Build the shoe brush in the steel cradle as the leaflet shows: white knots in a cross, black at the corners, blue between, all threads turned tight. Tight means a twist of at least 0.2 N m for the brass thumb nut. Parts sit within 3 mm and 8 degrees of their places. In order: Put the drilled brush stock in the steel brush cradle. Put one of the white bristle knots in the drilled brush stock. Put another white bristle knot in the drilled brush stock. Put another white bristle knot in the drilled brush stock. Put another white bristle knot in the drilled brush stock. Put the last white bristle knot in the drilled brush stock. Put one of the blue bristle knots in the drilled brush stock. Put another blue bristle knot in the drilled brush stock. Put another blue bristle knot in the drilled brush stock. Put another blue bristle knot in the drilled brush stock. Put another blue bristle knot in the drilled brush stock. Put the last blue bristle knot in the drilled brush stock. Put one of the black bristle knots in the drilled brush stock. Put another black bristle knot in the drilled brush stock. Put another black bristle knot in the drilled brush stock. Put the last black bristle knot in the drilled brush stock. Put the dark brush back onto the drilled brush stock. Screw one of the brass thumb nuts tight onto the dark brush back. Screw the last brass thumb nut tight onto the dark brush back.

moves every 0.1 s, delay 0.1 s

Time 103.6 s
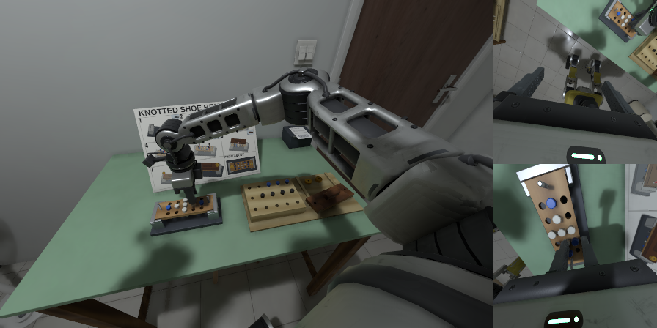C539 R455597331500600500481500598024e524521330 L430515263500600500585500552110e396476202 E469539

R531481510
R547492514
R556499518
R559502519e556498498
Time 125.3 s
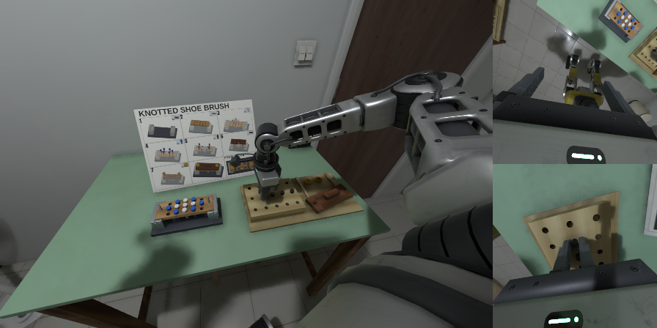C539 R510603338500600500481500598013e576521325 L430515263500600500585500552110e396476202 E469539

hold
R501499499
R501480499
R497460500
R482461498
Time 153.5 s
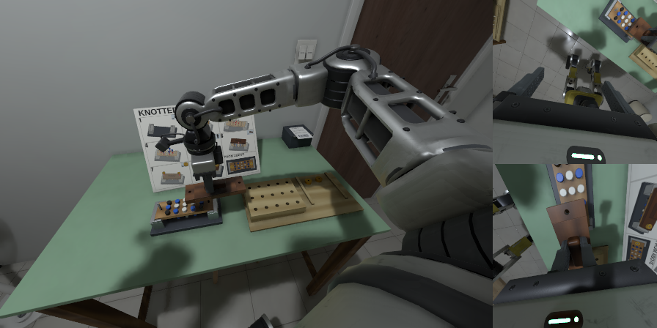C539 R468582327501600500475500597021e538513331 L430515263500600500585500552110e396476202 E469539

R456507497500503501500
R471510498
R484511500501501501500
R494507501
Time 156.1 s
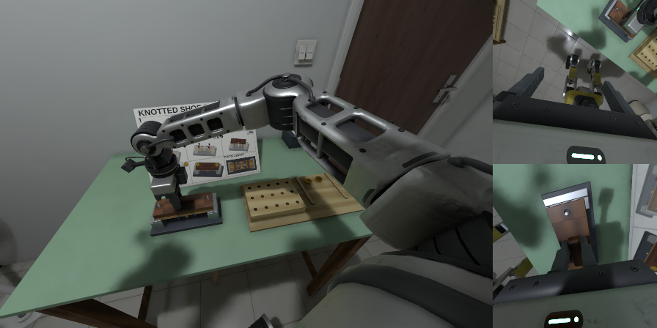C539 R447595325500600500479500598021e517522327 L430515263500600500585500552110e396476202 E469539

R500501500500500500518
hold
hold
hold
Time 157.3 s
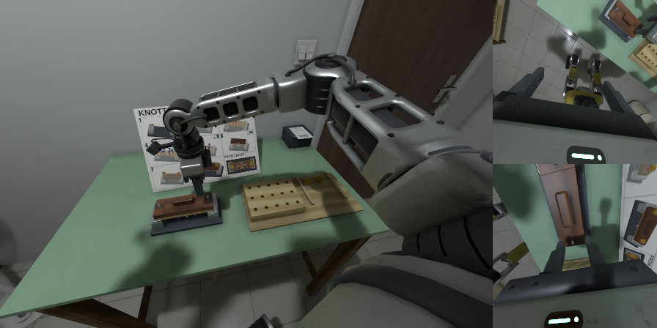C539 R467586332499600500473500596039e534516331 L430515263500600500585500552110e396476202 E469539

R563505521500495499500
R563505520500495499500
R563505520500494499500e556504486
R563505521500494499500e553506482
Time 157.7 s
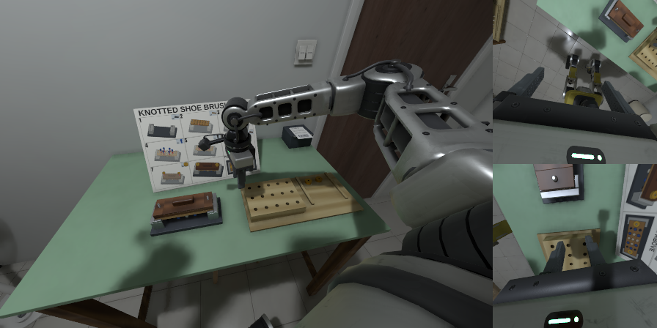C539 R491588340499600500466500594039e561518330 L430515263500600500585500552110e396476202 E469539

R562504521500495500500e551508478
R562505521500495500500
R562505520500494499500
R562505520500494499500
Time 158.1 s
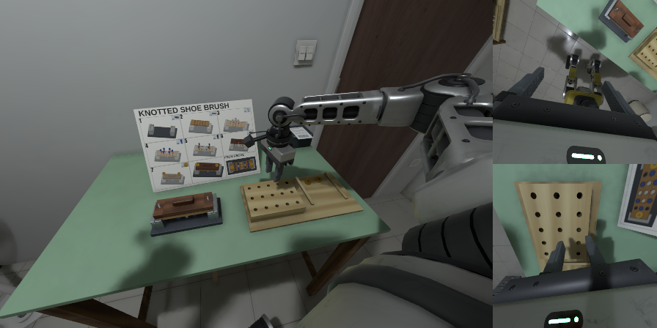C539 R519590349499600500458499591039e584522320 L430515263500600500585500552110e396476202 E469539

R561506520500495499500
R559510520500495499500
R550516517500495499500
R536522512500496500500
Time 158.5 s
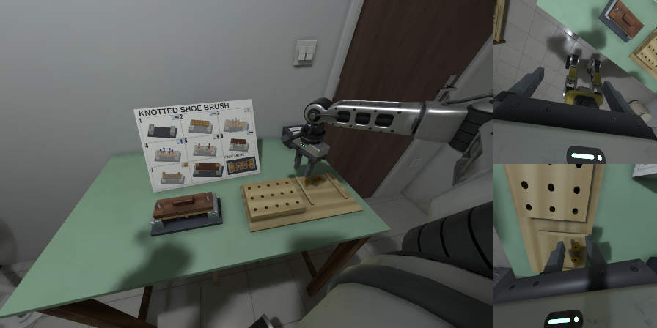C539 R546593358500600500451500587039e598527309 L430515263500600500585500552110e396476202 E469539

R522521507500497500500
R510516503
R502510501
hold
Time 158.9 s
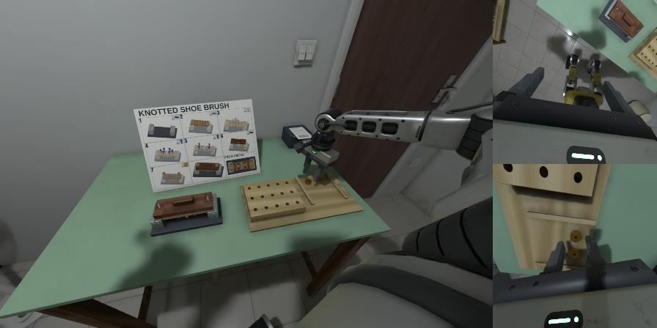C539 R557602361500600500447500585039e600528307 L430515263500600500585500552110e396476202 E469539

R500501500
hold
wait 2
R500505501
R500511502
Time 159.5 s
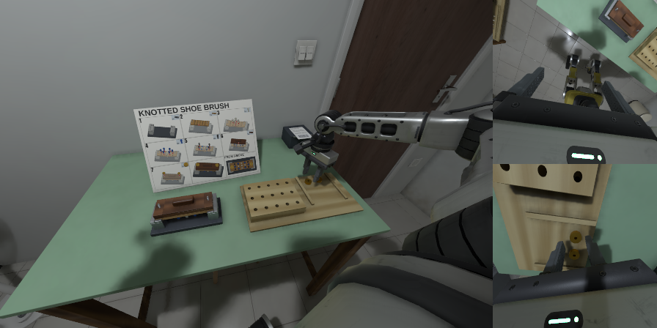C539 R557603361500600500447500585039e600529307 L430515263500600500585500552110e396476202 E469539

R500517501
R500519500
R500513500
R500506500500500500461
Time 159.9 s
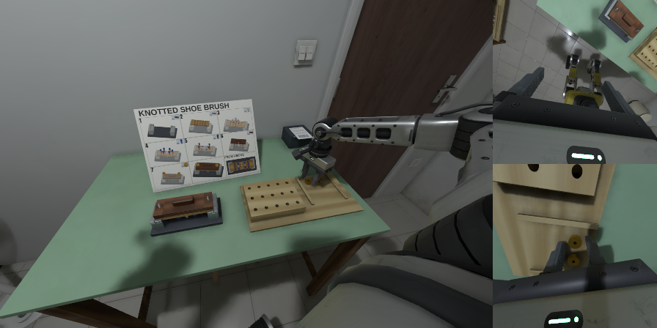C539 R557610362500600500447500585039e599529309 L430515263500600500585500552110e396476202 E469539

hold
R500500500
hold
R500498500
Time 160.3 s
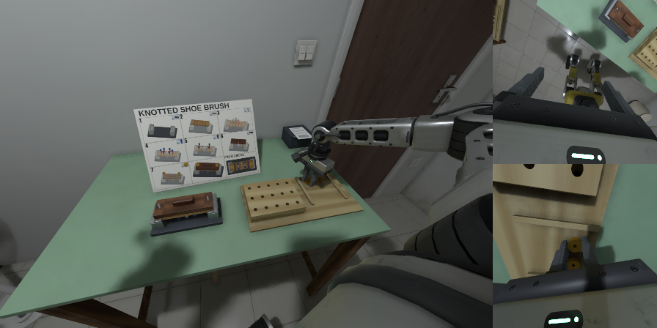C539 R557611362500600500447500585025e598529309 L430515263500600500585500552110e396476202 E469539

R500488500
R500476500
R500468500
R499463500500499500500
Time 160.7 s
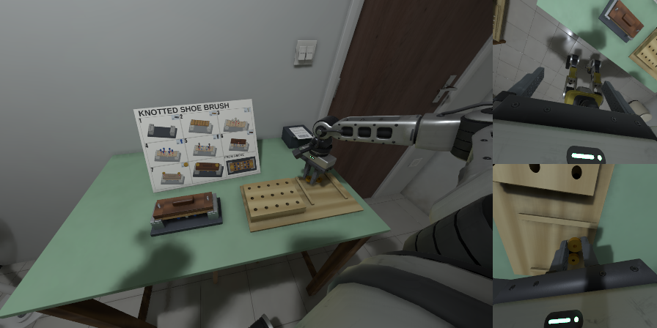C539 R557608362500600500447500585025e599529308 L430515263500600500585500552110e396476202 E469539

R494460498500491500500
R486460495500482500500
R469470491500476499500
R452481486500473499500e483488518 Le500501500
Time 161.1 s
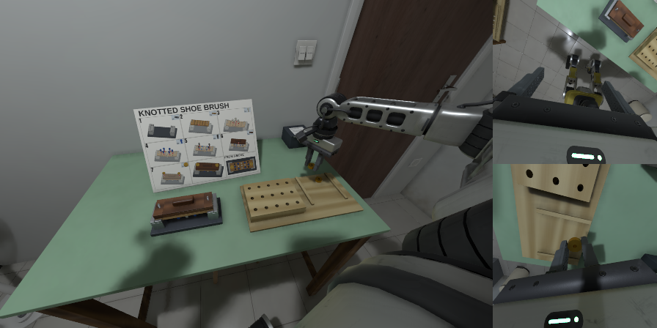C539 R555591361499600500439499579025e601528306 L430515263500600500585500552110e396476202 E469539

R443491483499472500500e478485522
R441497483500472501500e471486525
R441501482500472500500
R441500482500472500500
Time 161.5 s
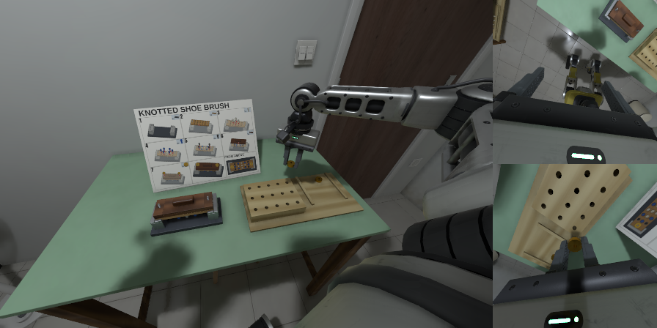C539 R531583354500600500410500543025e591522315 L430515263500600500585500552110e396476202 E469539

R440500482499472501500
R440499482499472501500
R441499482500472500500
R441500482500472501500e448493516
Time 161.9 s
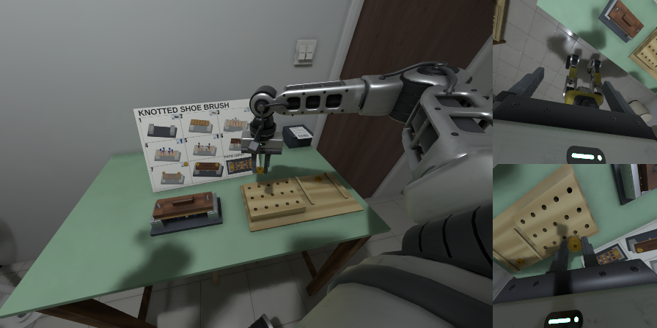C539 R504583346500600499400500501025e573518326 L430514263500600500585500552110e396476202 E469539

R441500482500472501500e447495512
R442500483500473501500e445498508
R441500482500473501500e444498503
R441499482501472501500e443501499
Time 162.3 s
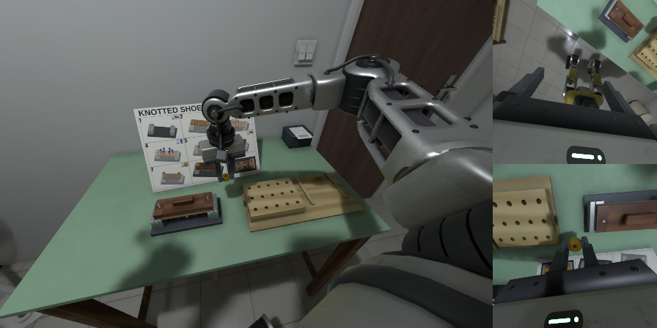C539 R481583339500600499407500464025e549516332 L430515263500600500585500552110e396476202 E469539

R441499482501472500500
R442499483500472500500
R443500483500472501500
R446502484500474501500
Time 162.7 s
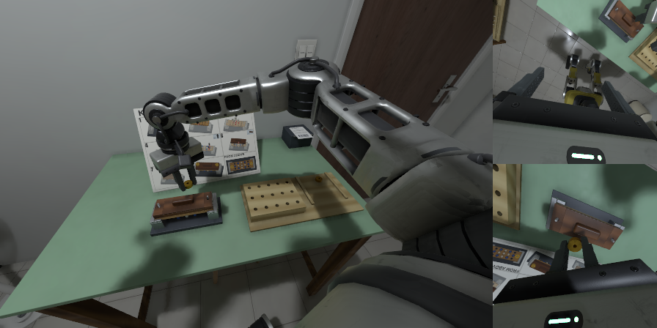C539 R452583330501600500434500425025e523517329 L430514263500600500585500552110e396476202 E469539

R456507487500479500500
R467511491501484500500
R482512496501491501500
R493511499
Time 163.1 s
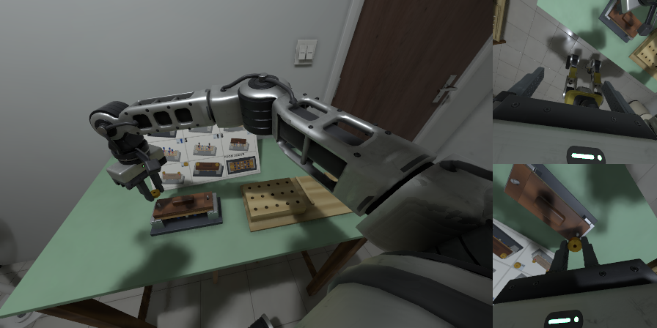C539 R432586323501600499462500407025e504522321 L430514263500600500585500552110e396476202 E469539

hold
R500502501500500500500
hold
hold
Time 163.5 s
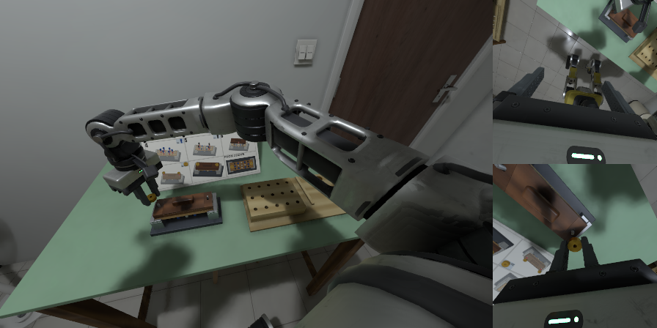C539 R430589323500600500465500406025e502524320 L430514263500600500585500552110e396476202 E469539

hold
R507502498500493500500
R512505496500486500500
R509505497500490500500
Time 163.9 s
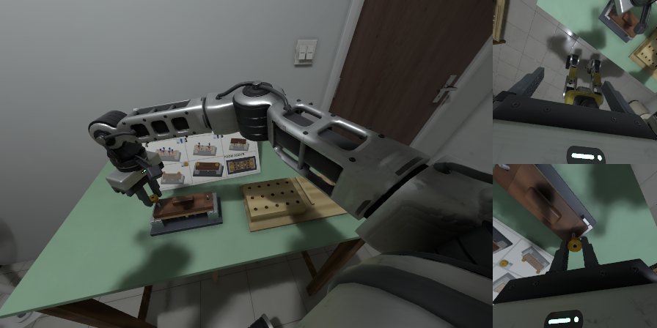C539 R432589323500600500469500405025e503524321 L430514263500600500585500552110e396476202 E469539

R503505499
R500506500
R500506500
hold
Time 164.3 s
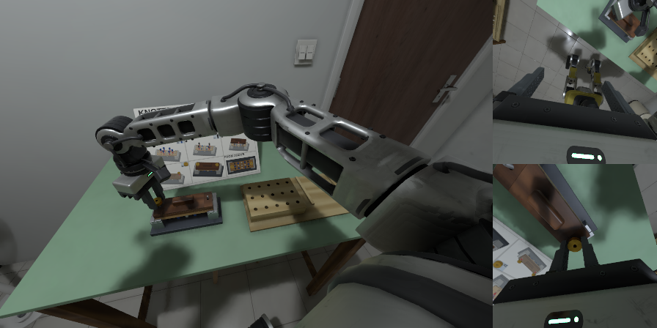C539 R434592322500600500478500403025e505525322 L430514263500600500585500552110e396476202 E469539

R500502500
hold
hold
hold
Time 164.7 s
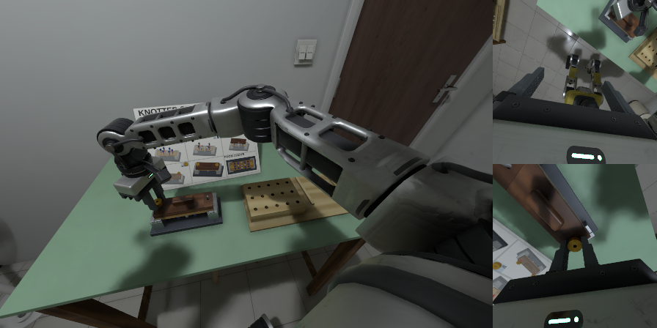C539 R434593322500600500477500403025e505526322 L430514263500600500585500552110e396476202 E469539

R500501500
R500503500
R500504500
R501503500500504500500
R501501500500524500500
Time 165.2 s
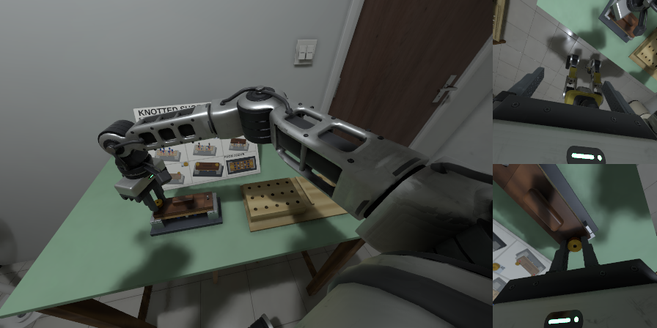C539 R434594322500600500477500403025e505526322 L430514263500600500585500552110e396476202 E469539

R501501500500547500500e498494499
R500501500500557500500
R500501500500559500500
R500501500500559500500
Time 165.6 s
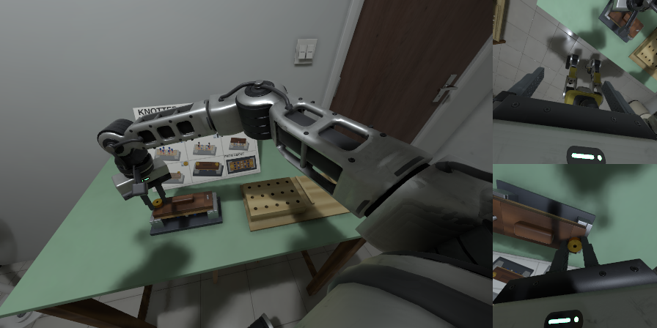C539 R434593322500600500420500440025e504524322 L430514263500600500585500552110e396476202 E469539

R500501500500559500500
R500501500500559500500
R501501501500559500500
R501501501500559500500
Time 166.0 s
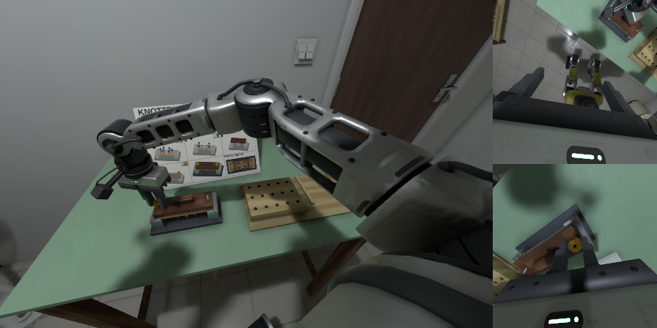C539 R433593322500600500403500525025e504523321 L430514263500600500585500552110e396476202 E469539

R501501501500559500500
R501501501500559500500
R501501501500559500500
R501501501500559500500e498491498
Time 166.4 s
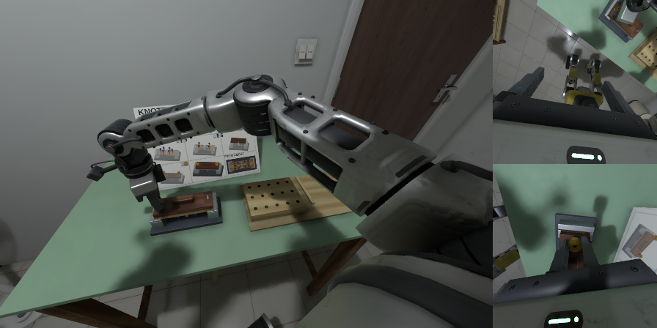C539 R433593322500600500459500591025e504521321 L430514263500600500585500552110e396476202 E469539

R501501501500559500500
R501501501500559500500
R501501501500559499500
R502501500500559499500
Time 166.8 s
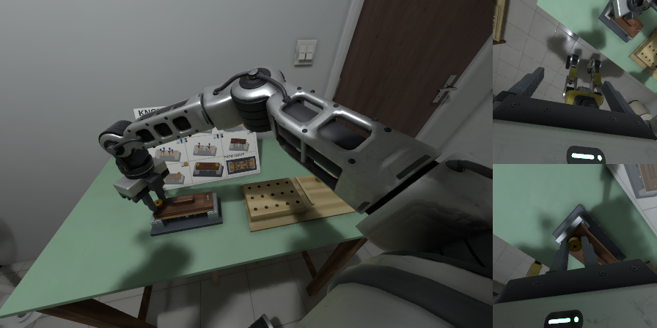C539 R433594322500600500546500589025e503519320 L430515263500600500585500552110e396476202 E469539

R502501500500559500500
R502501500500559500500
R502501500500559499500
R502501500500559499500
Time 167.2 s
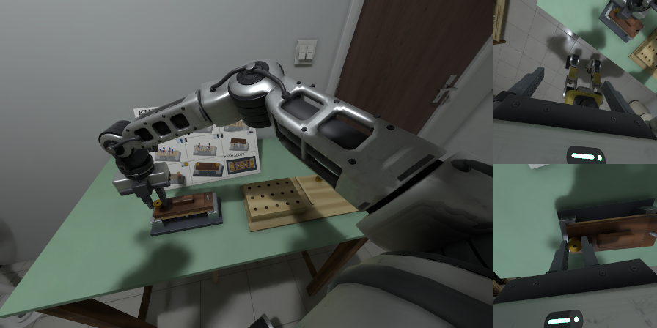C539 R434594322500600500598500520025e502516319 L430515263500600500585500552110e396476202 E469539

R502501500500559500500
R502501500500559500500
R501501500499558499500e495491494
R501501500499555499500
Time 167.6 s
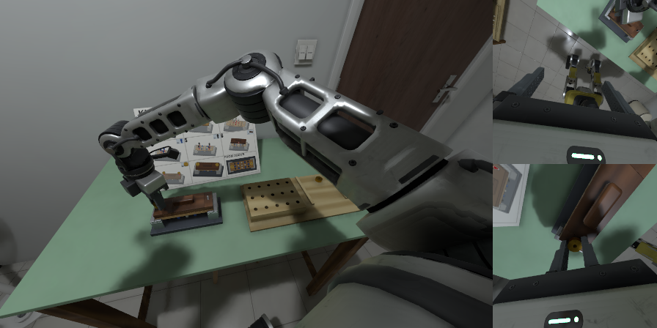C539 R434594322500600500577500436025e501514318 L430515263500600500585500552110e396476202 E469539

R501501499500547500510
R501501499500528500509
hold
hold
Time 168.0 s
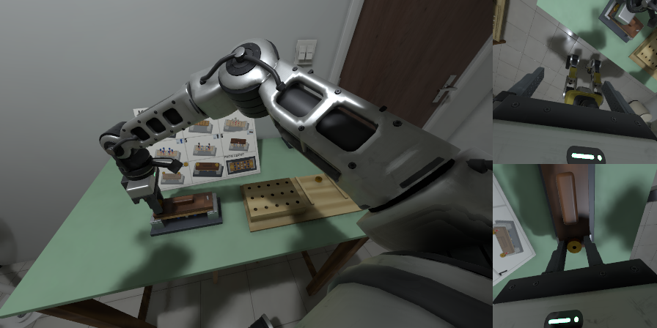C539 R434595322500600500531500405034e500511316 L430515263500600500585500552110e396476202 E469539

hold
R500500500
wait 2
R500500501500476500500
R500500501500451500500
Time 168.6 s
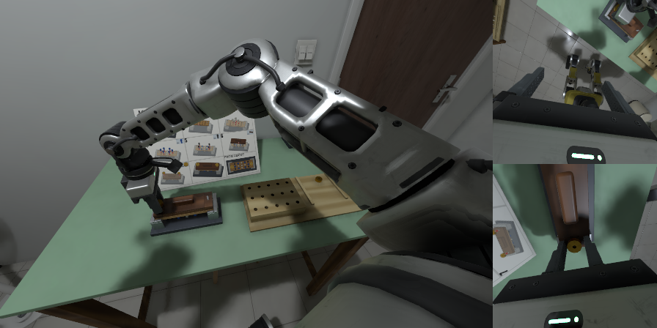C539 R434595322500600500536500407034e500511316 L430515263500600500585500552110e396476202 E469539

R500500501500442500500
R500500500500441500500
R500500500501441500500
R500500500501441500500
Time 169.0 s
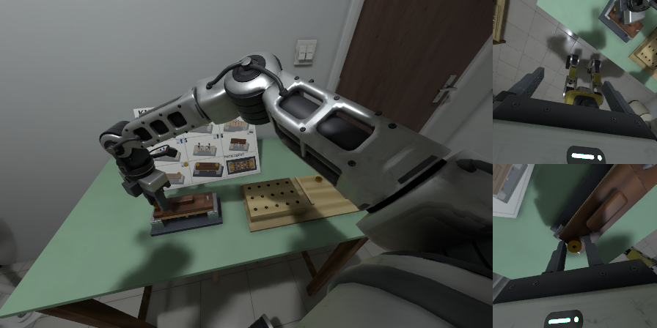C539 R434595322500600500595500468034e501514318 L430515263500600500585500552110e396476202 E469539

R500500499500441500500
R500500500500441500500
R500500500500441500500
R500500500500441500500
